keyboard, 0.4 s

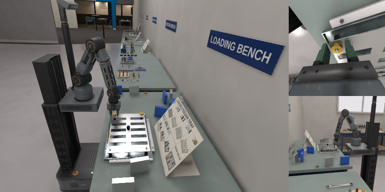R -204 714 1020, 0 100 0, 100 0 -3, 43. Base. Camera 779, 2 47 88, 100 -4 0

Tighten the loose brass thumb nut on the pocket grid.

> q1 x41
